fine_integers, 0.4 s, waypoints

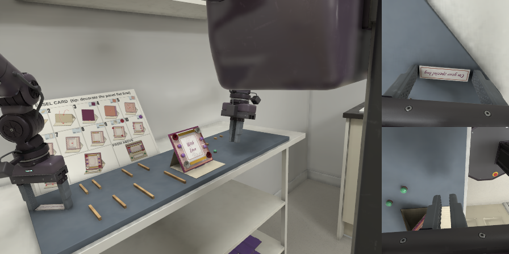R 356 -205 981, 0 26 -97, -100 -1 -1, 12. L 499 339 930, 6 -6 -100, 71 70 -1, 84. Base. Camera -128 386 1221, 75 -62 -24, -65 -75 -8
35594,-20459,98106,-20924,20659,2716,1200,49879,33899,93028,11820,28267,-584,8356,0,0,0

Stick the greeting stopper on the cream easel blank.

35549,-20507,98109,-20824,20531,2854,1200,49851,33855,92896,11683,28292,-544,7156,11,6,-5
